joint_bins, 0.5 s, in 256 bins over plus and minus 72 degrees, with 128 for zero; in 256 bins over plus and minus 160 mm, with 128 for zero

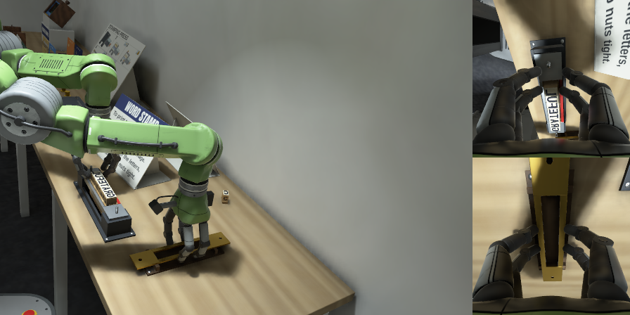R joints 1 10 36 43 145 109 31, 562 -206 24, -1 0 -100, -39 92 0, 38, tips 18 -27 146, 18 28 146, -18 27 146, -18 -27 146. L joints -31 -38 64 74 136 125 3, 347 36 70, 0 0 -100, 96 28 0, 31, tips 18 24 147, 18 -23 147, -18 -22 147, -18 22 146. Torso joints 783. Base. Camera 442 -907 600, 25 87 -43, 97 -19 18

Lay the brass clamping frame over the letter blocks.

128 125 133 130 125 134 125 47 128 128 128 128 128 128 128 128 128 128 128 128 128 128 128 128 128 128 128 63 128 127 128 128 129 128 128 128 128 128 128 128 128 128 128 128
